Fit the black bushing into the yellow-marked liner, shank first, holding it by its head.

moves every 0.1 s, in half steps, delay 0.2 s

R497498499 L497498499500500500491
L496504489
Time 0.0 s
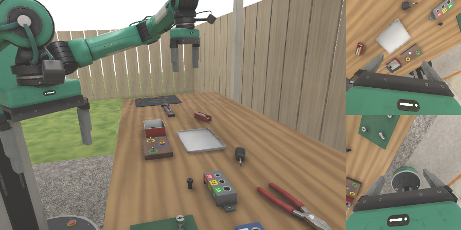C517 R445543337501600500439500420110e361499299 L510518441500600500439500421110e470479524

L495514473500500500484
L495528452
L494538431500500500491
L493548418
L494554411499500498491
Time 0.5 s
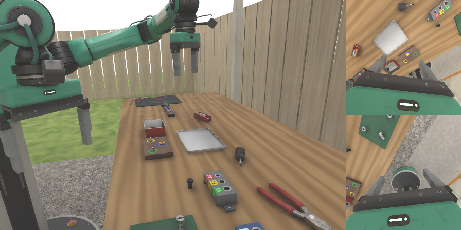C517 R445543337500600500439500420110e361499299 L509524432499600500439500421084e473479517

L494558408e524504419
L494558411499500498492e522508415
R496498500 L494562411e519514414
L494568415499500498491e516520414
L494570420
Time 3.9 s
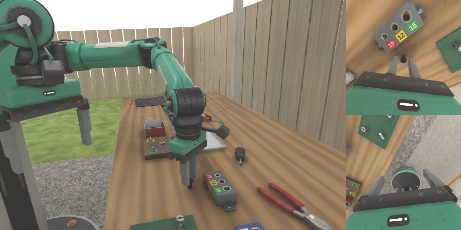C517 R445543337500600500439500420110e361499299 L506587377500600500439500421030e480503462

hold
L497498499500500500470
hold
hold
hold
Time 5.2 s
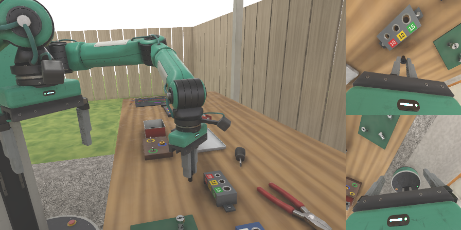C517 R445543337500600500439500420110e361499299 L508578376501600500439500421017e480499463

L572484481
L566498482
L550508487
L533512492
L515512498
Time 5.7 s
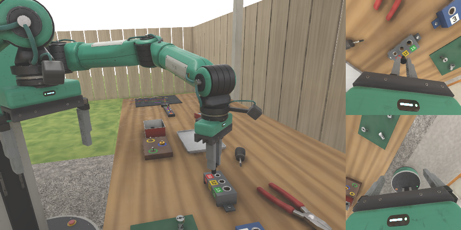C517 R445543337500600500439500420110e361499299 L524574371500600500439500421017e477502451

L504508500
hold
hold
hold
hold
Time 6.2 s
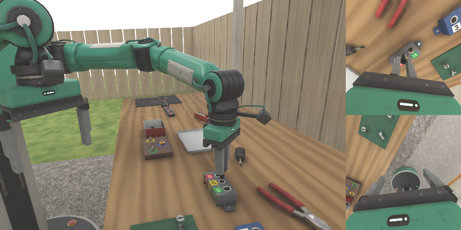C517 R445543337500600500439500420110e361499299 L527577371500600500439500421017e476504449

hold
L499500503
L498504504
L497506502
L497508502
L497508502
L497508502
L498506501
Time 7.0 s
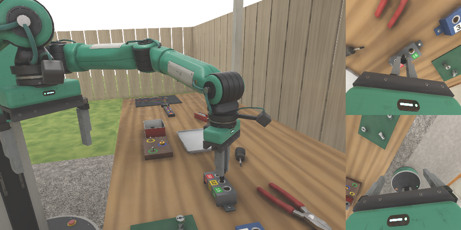C517 R445543337500600500439500420110e361499299 L527579371500600500439500421017e476505449

L498506501
L498508501
L497508502
L497508502
L497508502
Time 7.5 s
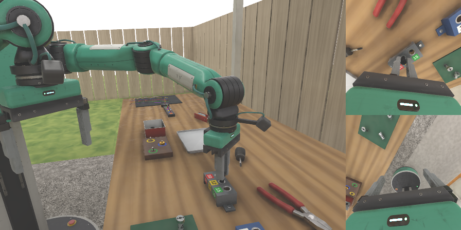C517 R445543337500600500439500420110e361499299 L527581371500600500439500421017e476507448

L497508502
L497506502
L498508501
L498508501
L497506502
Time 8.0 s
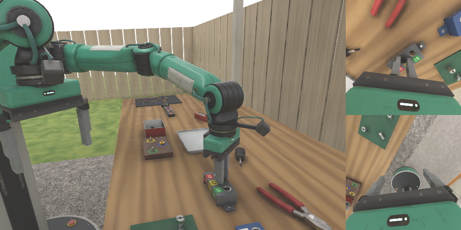C517 R445543337500600500439500420110e361499299 L527584371500600500439500421017e476508448

hold
hold
L497500502
L497498502500500500517
hold
hold
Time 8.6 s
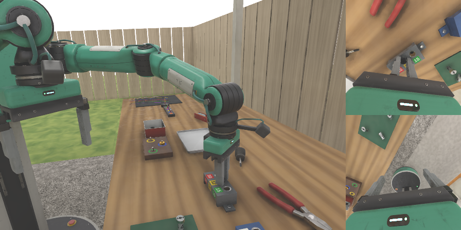C517 R445543337500600500439500420110e361499299 L527584371500600500439500421017e476508448

hold
hold
hold
hold
hold
L498494501
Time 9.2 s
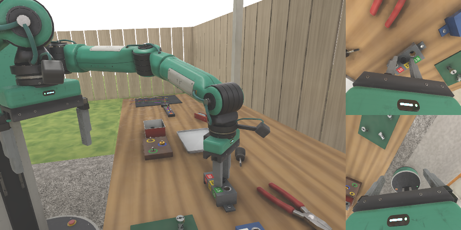C517 R445543337500600500439500420110e361499299 L527584371500600500439500421034e476508448

L498482501
L498462501
L497440502
L497424502e498460497
L497420502
L497424502
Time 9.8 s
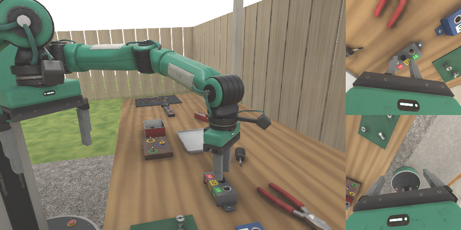C517 R445543337500600500439500420110e361499299 L527575371500600500439500421034e477502450

L497438502
L498454501
L498474501
L497490502
hold
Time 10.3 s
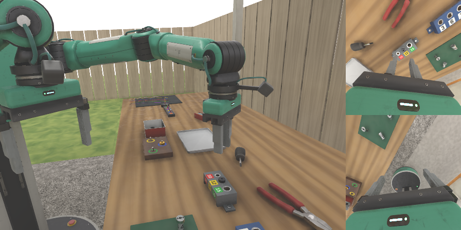C517 R445543337500600500439500420110e361499299 L527560371501600500439500421034e477494451

hold
hold
hold
hold
hold
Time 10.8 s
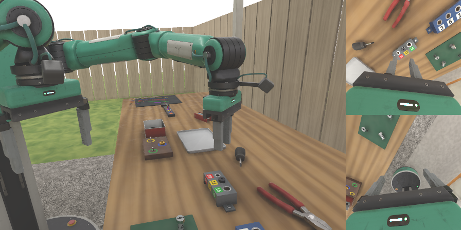C517 R445543337500600500439500420110e361499299 L527559371500600500439500421034e477494451

hold
hold
hold
hold
hold
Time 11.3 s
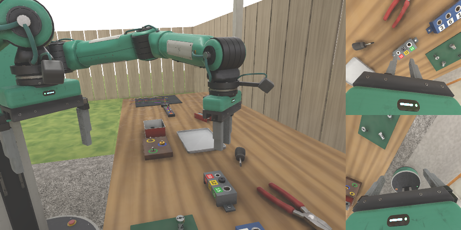C517 R445543337500600500439500420110e361499299 L527559371500600500439500421034e477494451

done
